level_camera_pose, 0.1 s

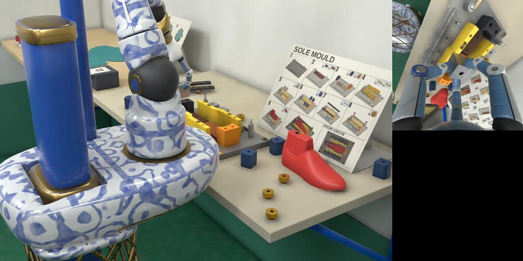R -64 486 1482, 25 95 16, 75 -30 59, 29, tips 0 -18 143, 22 10 145, -23 10 145. Base. Camera 1487, -1 40 92, 100 1 0
R484622621525595516575470559029t500500500i500500500m500500500 B500500500

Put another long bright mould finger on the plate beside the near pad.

R480627619527595516580469551013t500503499i465496480m536495480
